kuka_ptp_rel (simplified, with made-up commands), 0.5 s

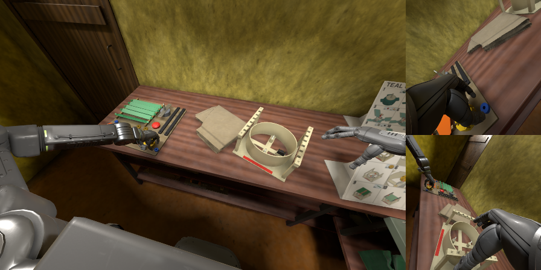R joints -11 85 17 116 115 -50 -24, 450 -301 1083, 11 28 -95, 71 65 27, 81, tips 13 -10 103, 18 89 104, 3 90 105, -11 90 102, -24 88 86. L joints 88 75 -123 106 47 -26 48, 483 355 853, 0 0 -100, -98 20 0, 20, tips 13 -17 105, 13 -62 106, 5 -37 63, -8 -34 55, -17 -33 50. Torso joints 750. Base. Head 14 49. Camera 128 19 1417, 64 16 -75, 24 -97 0

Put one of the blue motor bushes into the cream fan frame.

L: PTP_REL {A1 -4.55, A2 -1.90, A3 1.11, A4 -2.61, A5 -5.18, A6 2.44, A7 4.74}
L: GRIP(19.9)
